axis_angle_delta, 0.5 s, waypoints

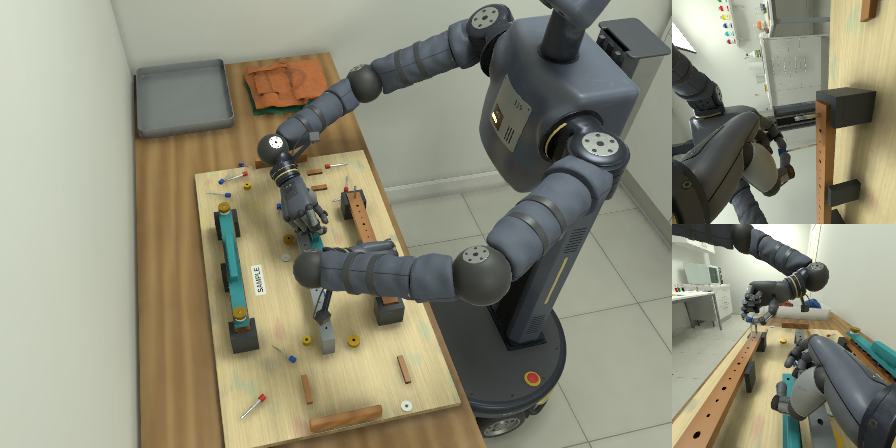R 514 17 98, -52 41 -74, 26 91 32, 13, tips 17 27 107, 17 67 108, 6 43 74, -10 40 66, -22 39 59. L 419 154 136, -42 -71 -57, 89 -45 -9, 1, tips 18 -35 106, 19 -56 108, 6 -45 62, -10 -43 56, -22 -41 51. Base. Camera 721 911 1143, -16 -65 -75, -97 23 1

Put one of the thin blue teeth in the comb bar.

right position: 0.0 0.0 0.0; gripper: 1.3; thumb: 0.0 0.0 0.0; index: -0.1 0.0 0.0; middle: 0.0 0.0 0.0; ring: 0.0 0.0 0.0; little: 0.0 0.0 0.0
left position: -0.1 0.4 -0.3; rotation: -0.11 -0.99 0.01 1.8; gripper: 0.0; thumb: 0.1 -0.5 -0.2; index: 0.1 0.5 -0.3; middle: 0.0 0.1 0.1; ring: 0.0 0.0 0.0; little: 0.0 0.0 0.0
base: 0.0 0.0 0.0
